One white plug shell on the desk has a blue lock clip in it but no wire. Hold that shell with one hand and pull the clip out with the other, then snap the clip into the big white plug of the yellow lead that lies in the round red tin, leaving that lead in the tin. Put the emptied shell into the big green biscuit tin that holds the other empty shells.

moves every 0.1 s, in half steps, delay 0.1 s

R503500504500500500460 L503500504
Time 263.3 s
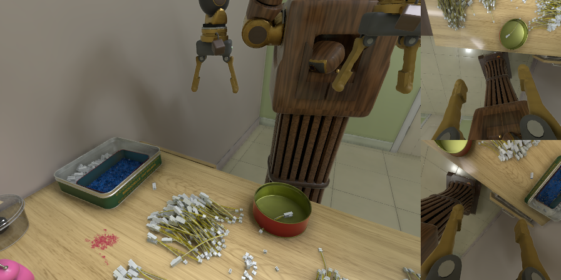C530 R504547397501600500401501517100e552437426 L579534352500600500401500517100e634446399

R489508499498498499460
R474524489496494500460
R451546477492488498460
R432568465489482499461
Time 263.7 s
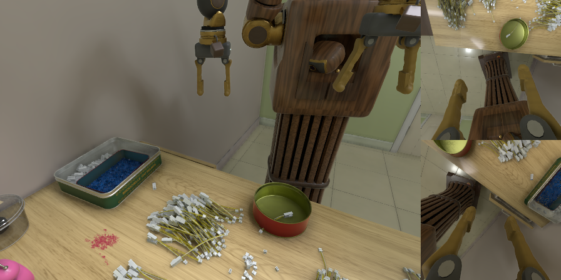C530 R501550395501600499401501514040e546438424 L579533352500600500401500517100e634446398

R416584457487476498500 L500498504
R407596453485474499500
R402602450485472499500
R399608451482474500500
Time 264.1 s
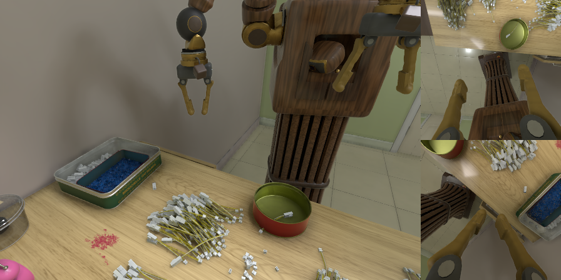C530 R488564388504600493400504501020e522445418 L579533352500600500401500517100e634446399

R399610451482474500500e358612452
R399612451481474502500e371622458
R401612452483474503500e385632461
R406614452483476503500
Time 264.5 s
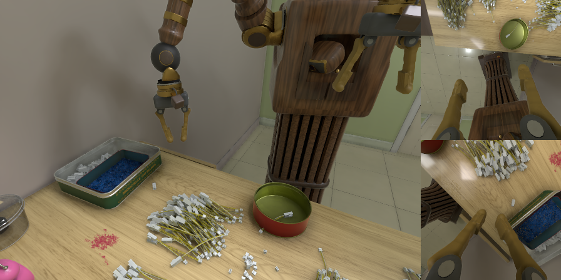C530 R473581379506599485401504486020e499460415 L579533352500600500401500517100e634446399

R414610458485478503500
R425604466487482504500
R443588475489486503500
R463572485492490503500
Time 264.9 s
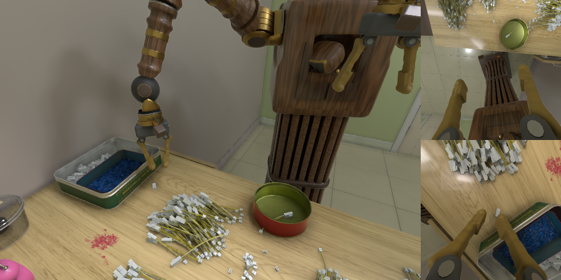C530 R461598373507598479403502475020e485478415 L579533352500600500401500517100e634446399

R480548492
R490526497
hold
hold
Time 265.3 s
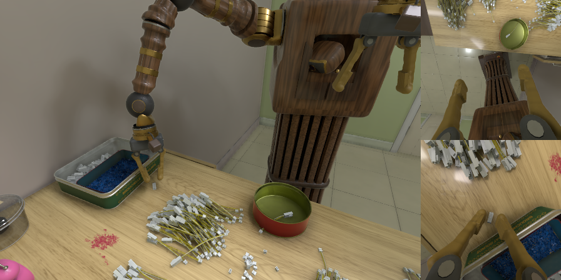C530 R458605372507597477404501472020e482485415 L579533352500600500401500517100e634446399

hold
R500498504
hold
hold
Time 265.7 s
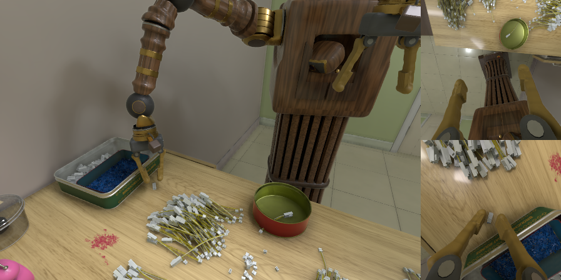C530 R458605371507597477404500473020e482485415 L579533352500600500401500517100e634446399

R501496507
hold
hold
R499496506
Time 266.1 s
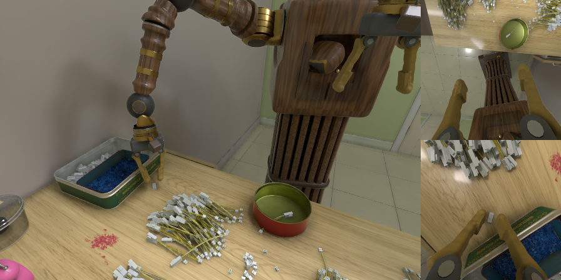C530 R458605372507597477404500473020e482485415 L579533352500600500401500517100e634446398

hold
hold
R498504504499500502500
R497512501
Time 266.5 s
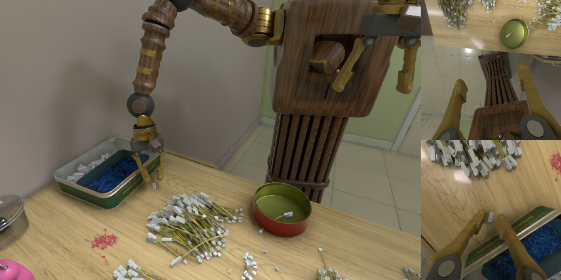C530 R458605372507597477404500472020e482485415 L579533352500600500401500517100e634446399

R496524498
R496532498
R496532500
R496528503
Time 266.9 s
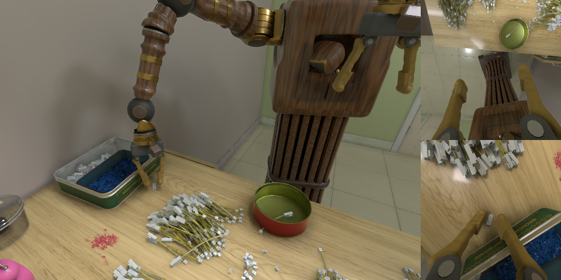C530 R458610371507597477404500472020e481489414 L579533352500600500401500517100e634446399

R498520504497500501500
R498514504
hold
R500502504
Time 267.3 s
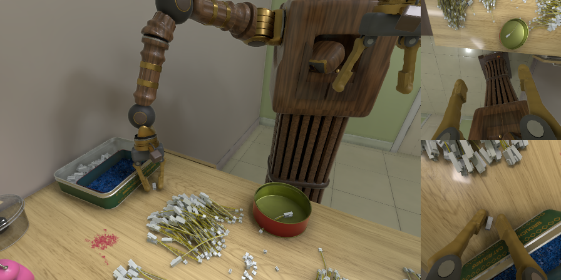C530 R457613371506597476404500472020e480492414 L579533352500600500401500517100e634446399

hold
hold
hold
R500502504
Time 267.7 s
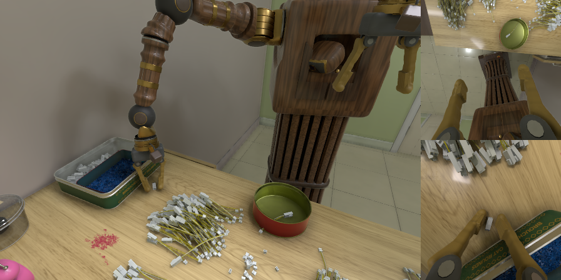C530 R457613371506597476404499472020e480492415 L579533352500600500401500517100e634446398

hold
hold
hold
R500502504500500500490
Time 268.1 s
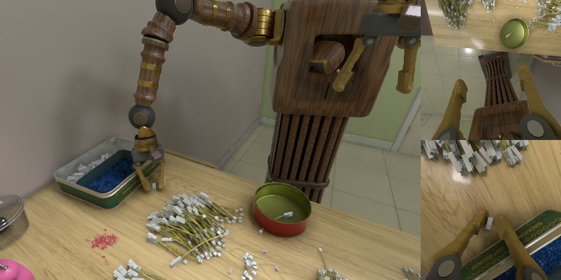C530 R457613371506597476404500472020e480492414 L579533352500600500401500517100e634446398

hold
hold
hold
hold
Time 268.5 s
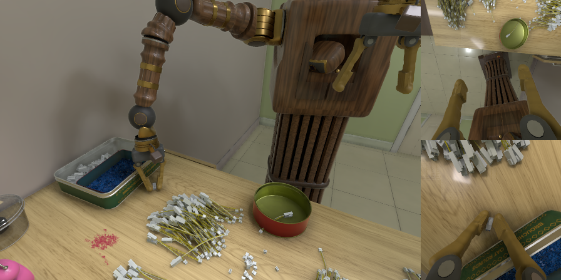C530 R458613371507597476404500472009e480493414 L579533352500600500401500517100e634446398

hold
R498500504500500500495
R498500504500500500495
hold
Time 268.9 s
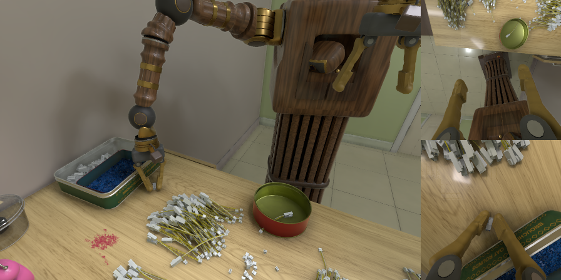C530 R458613371507597476404500472008e480493414 L579533352500600500401500517100e634446398

hold
hold
hold
R504474506499502497500 L498502504501500503460
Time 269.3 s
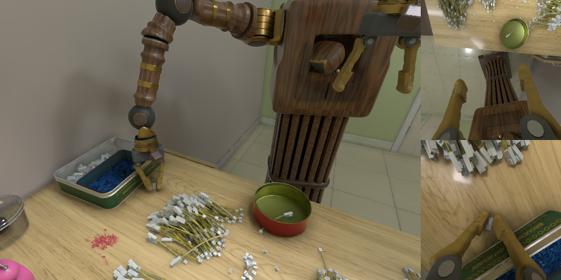C530 R458613371507597476404500472008e480493414 L579533352500600500401500517100e634446398

R512448506494506490500 L494508504504502506460
R538418501488514471500e502460514 L483524503511504519460
R566404494481522450500 L471538503518508531460
R590408486478530433500 L458554503523510543460
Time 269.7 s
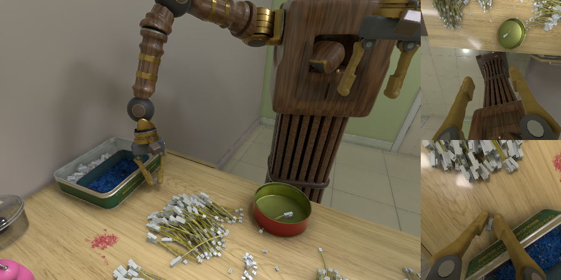C530 R462604371516594471403510477008e478486420 L576536352493600504402492519050e636448394

R606418478478532419500 L450562501525512551468
R613432477480532411500 L445566503526512554500
R614440475483528406500 L444568505527510557500
R615448473487524403500 L441570506526510558500
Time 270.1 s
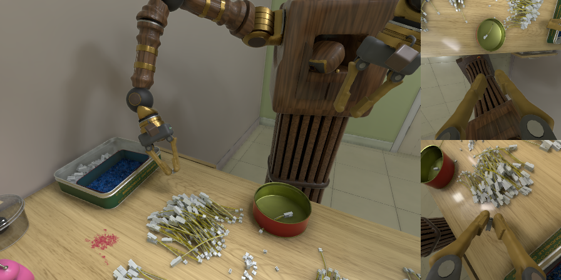C530 R479593366548576456414550490008e472486430 L568546352468592520409464522018e644459380

R615454473489522402500e483588489 L436570506525510560500
R612458474494516402500e493600470 L433572508524510562500
R611462476497512402500e504604457 L430572509525510565500
R609466475499506401500e516616438 L425576511524508566500
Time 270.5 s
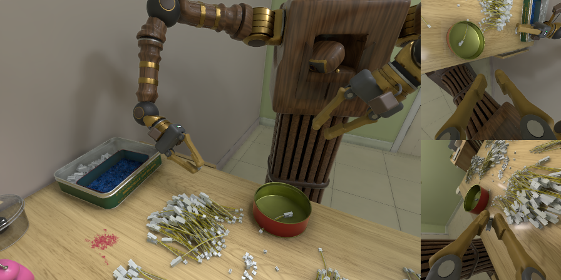C530 R497587361574541447449586494008e469498430 L558558353442574535427434519018e651481366

R609470475502502400500 L418580514525508569500
R607474476505496403500 L406584521526506572500
R598478480505492411500 L395586529526506572500
R573484488503490432500 L393578537523504566500
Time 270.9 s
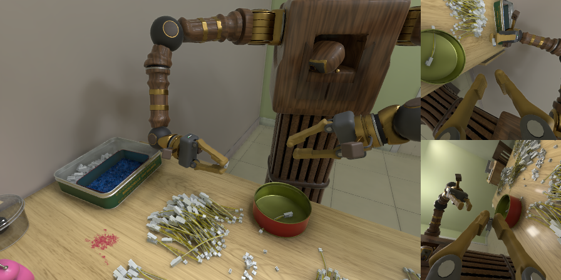C530 R514582357585499448498600496008e473514422 L543571355423543547457410511018e649515361

R547488495500492455500 L399564543518502552500
R525492499500496478500 L416544545511500535500
L433526542507500522500
L459512531
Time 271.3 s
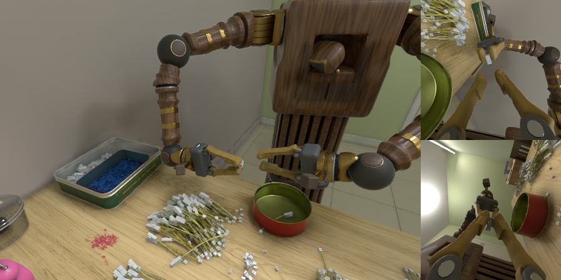C530 R519581356585483451518598497008e476521418 L529580360416520551479402503018e636536369

hold
R501498503500500500500
L502496510
hold
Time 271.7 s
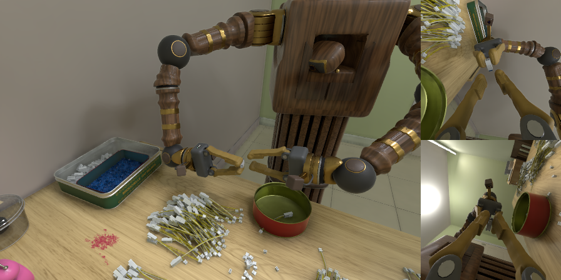C530 R520581355585482451519598497008e476522418 L526581361416518551481402503018e633538371

hold
hold
hold
L504494509
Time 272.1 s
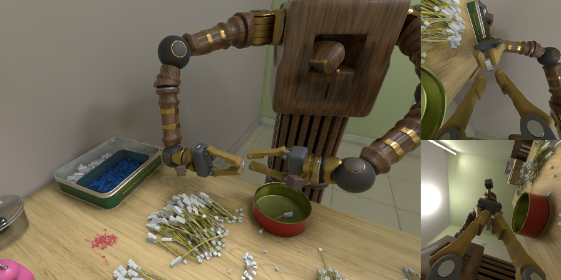C530 R520581355585482451519598497008e476522418 L526581362416518551481402503018e633538371

hold
hold
hold
L502496510
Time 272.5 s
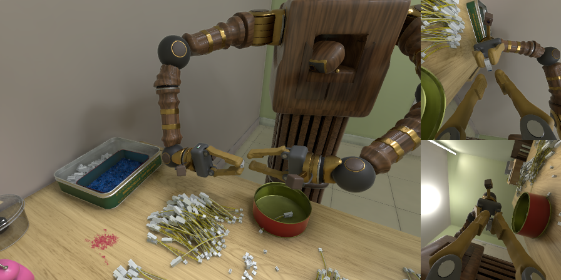C530 R520581355585482451519598497008e476522418 L526580362416518551481402503018e633538371

L496496512499500502500
L491498513
R500498504 L487498516496500503500
L487498516
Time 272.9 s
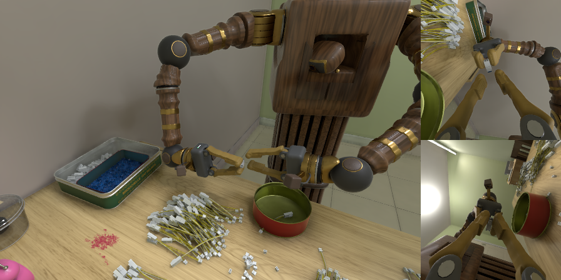C530 R520581355585482451519598497008e476522418 L524581362416517551482402503018e631538372

L487498516
L490498515
L494498515
hold
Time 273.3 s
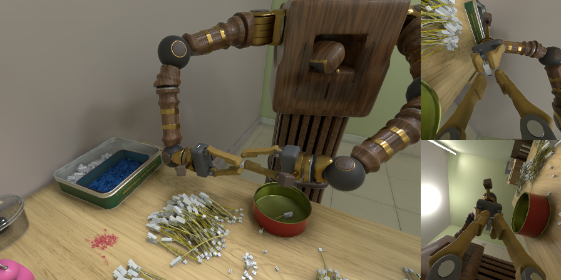C530 R519581356585482451519598497008e476522418 L522581364416518551482402504018e629539373

hold
L504496509
hold
hold
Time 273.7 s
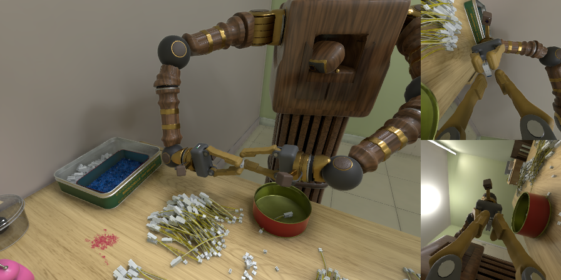C530 R519581356585482451519598497008e476522418 L521581364416518551482402504018e629539373

hold
L505496507500498500482
hold
hold
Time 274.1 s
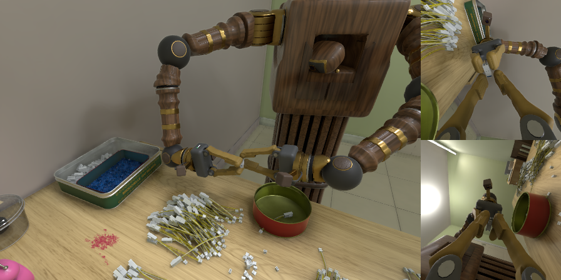C530 R519581356585482451519598497008e476522418 L521581364415517550482402504008e629539373

hold
hold
hold
L507496513
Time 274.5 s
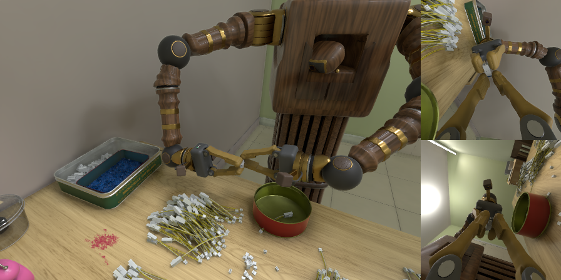C530 R520581355585482451518598497008e476522418 L521581364415517550482402504007e629539373

L507496517
L509496522
L509494527
L509494534
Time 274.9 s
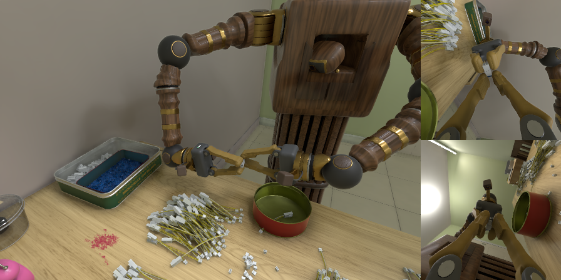C530 R520581356585482451519598497008e476522418 L522581365415518549482402504007e631539372

L509494539
L509496543
L510498532
L510498530
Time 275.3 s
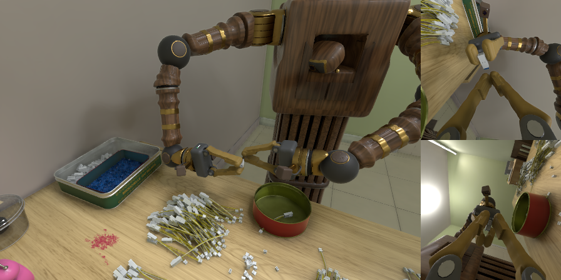C530 R519581356585482451519598497008e476522418 L523581370415517550482402504000e634539371

L509498527
hold
hold
hold
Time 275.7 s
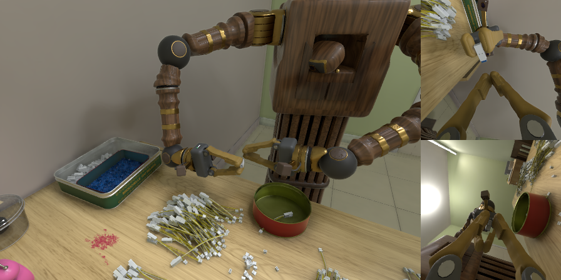C530 R520581356585482451519598497008e476522418 L524581372415517550482402504000e636539370

hold
R503496504 L502496501500500500516
L503496495
L503496486501500498500
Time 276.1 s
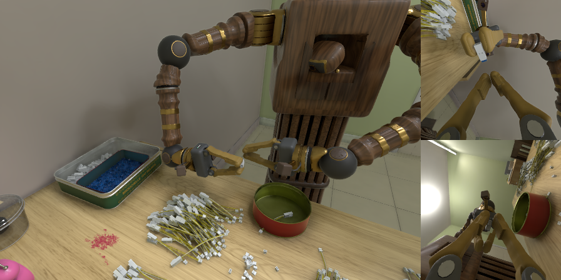C530 R520581356585482451519598497008e476522418 L524581372415517550482402504014e636539370

L501496480
L501496476504502497500
L499496475504502497500
L498496477504502497500
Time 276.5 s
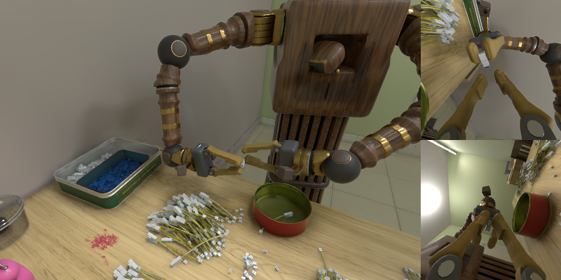C530 R520581356585482451518598497008e476522418 L523581367416518551481402503016e633538371

L497496483
L496496491
L496496500501500498500
hold
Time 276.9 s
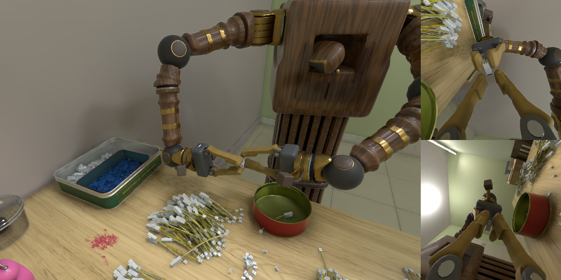C530 R520581356585482451518598497008e476522418 L522581364416518551480402502016e628538373

hold
hold
hold
hold
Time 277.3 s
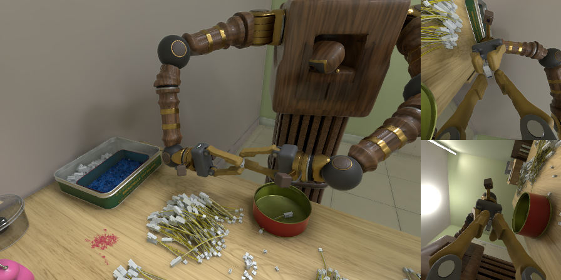C530 R520581356585482451519598497008e476522418 L521581364416518552480402502016e628538373

L505496507
hold
L507496508
hold
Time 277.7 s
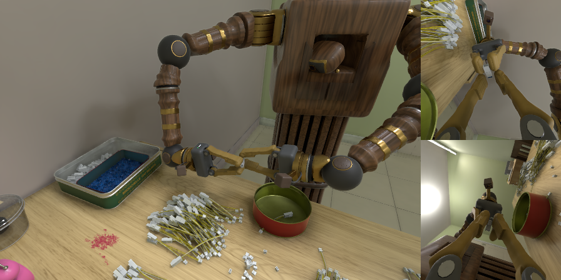C530 R520581356585482451519598497008e476522418 L521581364416518552480402502016e627538373

L507494508
hold
hold
hold
L507496508500500500484
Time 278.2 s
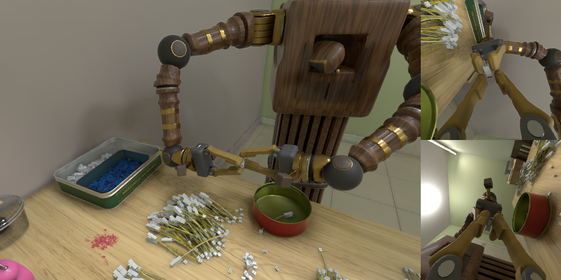C530 R520581356585482451519598497008e476522418 L521581364416518552480402502016e628538373

hold
hold
hold
hold
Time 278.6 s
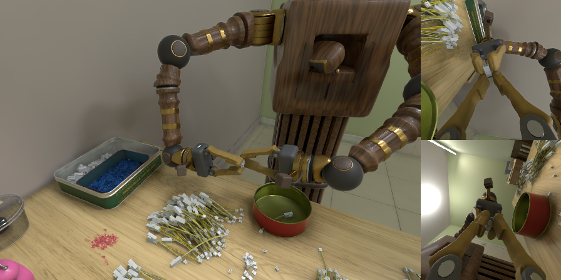C530 R520581356585482451518598497008e476522418 L522581364416518552480402501008e628538373

hold
L506496510500500500510
L506496510500500500506
hold
hold
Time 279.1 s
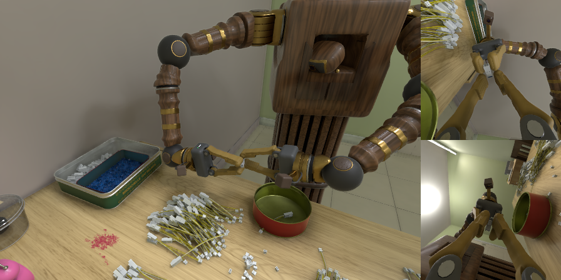C530 R520581356585482451519598497008e476522418 L522581364416518552480402501014e628538373

L504494509
hold
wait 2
L506494510500498500500
L506494510500496500500
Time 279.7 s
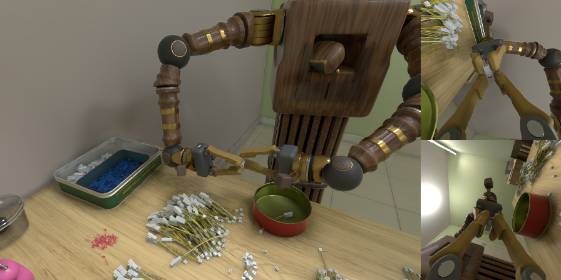C530 R520581356585482451519598497008e476522418 L521581364416518552480402501014e627538373

hold
L507496508497496501500
hold
hold
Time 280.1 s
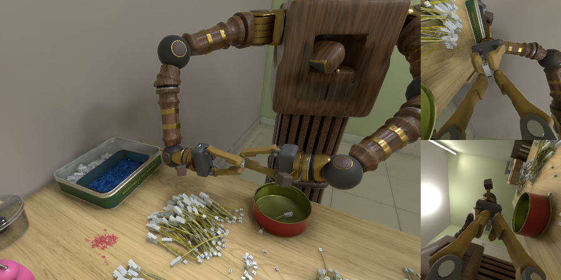C530 R520581356585482451519598497008e476522418 L522581364415518550480402501014e629538372

L504496509500500500500
hold
hold
hold
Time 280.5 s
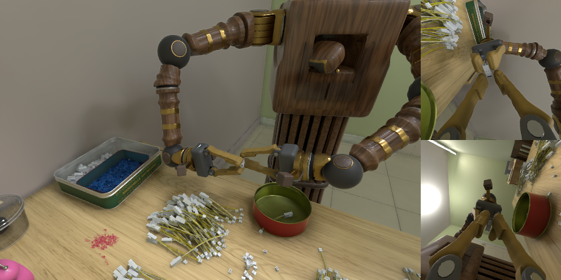C530 R520581356585482451519598497008e476522418 L522581364415518550480402502014e629538372

L505496507500500500486
hold
hold
hold
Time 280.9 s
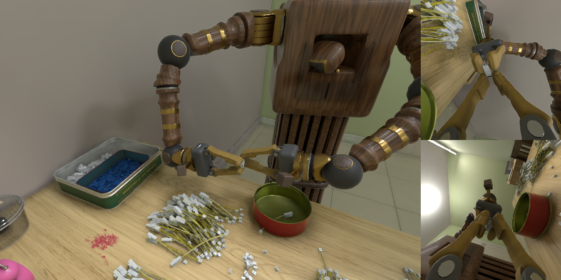C530 R520581355585482451519598497008e476522418 L522581364415518550480402502007e629538373

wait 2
L505496512
L507494517
L509494522
L510494528
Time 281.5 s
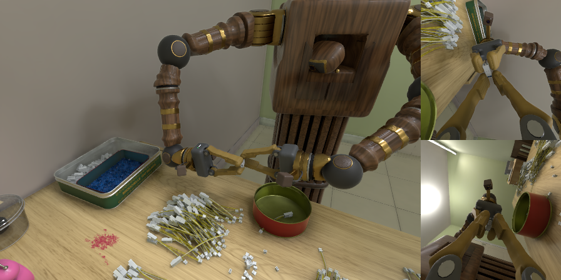C530 R520581356585482451519598497008e476522418 L522581365415518549480402502007e630538372

L510494532
L510496537
L510496541
L511496531
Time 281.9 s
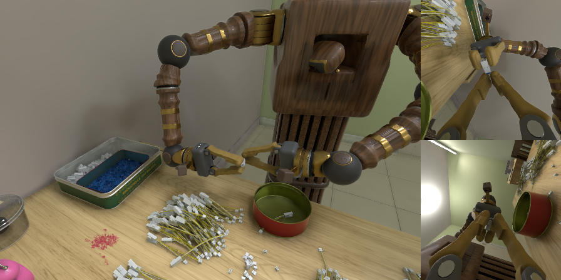C530 R520581356585482451519598497008e476522418 L523580368415518550480402502000e634538371

L510496530
L507496526
L506498519
hold
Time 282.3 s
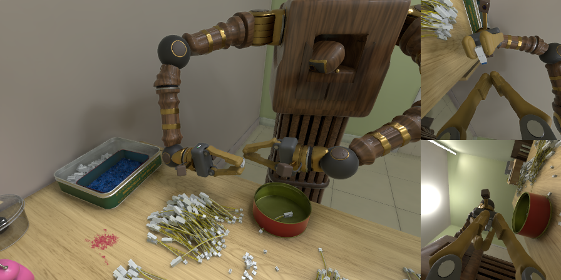C530 R520581356585482451519598497007e476522418 L524580372415518550480402502000e636538370

hold
hold
R503496504 L503496499500500500516
L503496495
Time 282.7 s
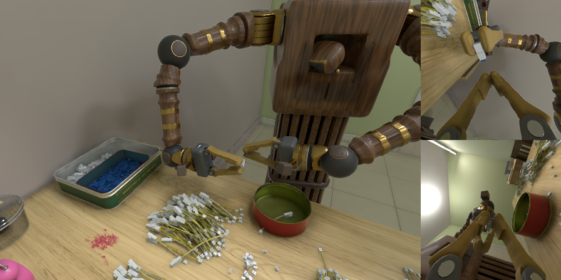C530 R520581356585482451519598497007e476522418 L524580373415518550480402502000e636538370

L502496487501500498500
L501496480
L499498475502500496500
L500498473
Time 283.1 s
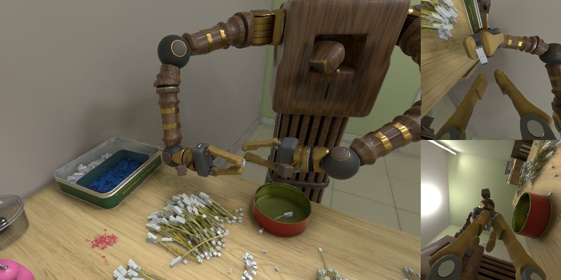C530 R520581356585482451518598497007e476521418 L524580370415518550480402501016e635537370

L498498477
L496496482501500498500
L494498490
L495498497
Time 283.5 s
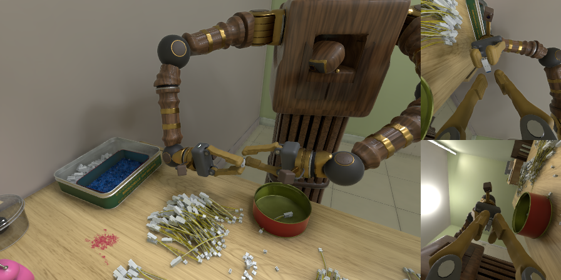C530 R520581356585482451518598497007e476521418 L523580365416519550479402500016e631537372

hold
hold
L503496508
hold
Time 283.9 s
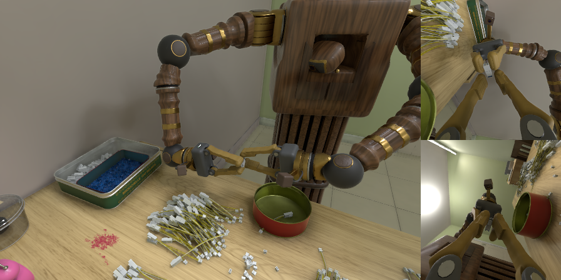C530 R520581355585482451519598497007e476521418 L522581364416519550478402500016e629537372

hold
hold
L505494507
hold
L506494505
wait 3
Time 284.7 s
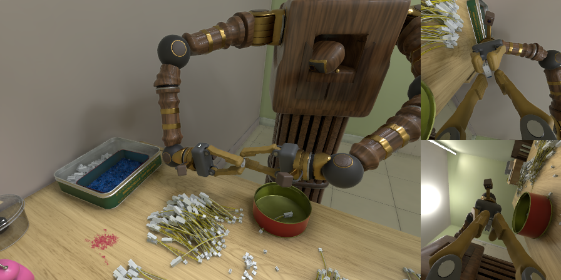C530 R520581356585482451519598497007e476521418 L522580364416519550478402500016e629537372

L505496507500500500484
hold
hold
L504496509
hold
